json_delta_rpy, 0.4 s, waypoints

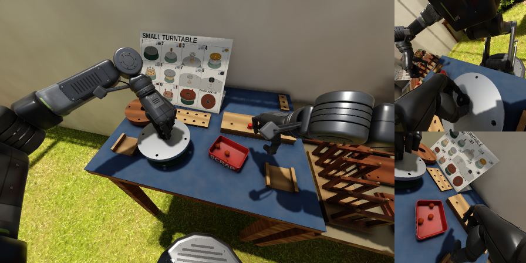R 441 -152 103, 1 0 -100, 96 30 1, 29, tips 16 17 107, 16 77 107, 6 44 74, -10 40 66, -22 39 60. L 457 158 91, 0 0 -100, 58 81 0, 15, tips 17 -27 124, 15 -68 126, 7 -45 63, -10 -43 56, -22 -41 51. Base. Head 6 40. Camera 156 8 464, 65 8 -76, 10 -100 -2

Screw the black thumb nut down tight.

{"right": {"position": {"x": -0.1, "y": 0.0, "z": -0.1}, "rotation": {"roll": 0.1, "pitch": 0.0, "yaw": 0.0}, "grip": 0.31, "thumb": {"thumb_x": -0.3, "thumb_y": -0.8, "thumb_z": -0.2}, "index": {"index_x": 0.0, "index_y": 0.0, "index_z": -0.1}, "middle": {"middle_x": 0.0, "middle_y": 0.0, "middle_z": 0.1}, "ring": {"ring_x": -0.1, "ring_y": 0.0, "ring_z": -0.4}, "little": {"little_x": 0.3, "little_y": 0.0, "little_z": 0.1}}, "left": {"position": {"x": 0.8, "y": 0.9, "z": 0.5}, "rotation": {"roll": 0.5, "pitch": 0.0, "yaw": 29.0}, "grip": 0.21, "thumb": {"thumb_x": -0.1, "thumb_y": 4.2, "thumb_z": 0.0}, "index": {"index_x": -0.1, "index_y": -3.9, "index_z": 0.1}, "middle": {"middle_x": 0.0, "middle_y": 0.0, "middle_z": -0.1}, "ring": {"ring_x": -0.3, "ring_y": 0.6, "ring_z": 0.2}, "little": {"little_x": 0.4, "little_y": 0.0, "little_z": 0.0}}}
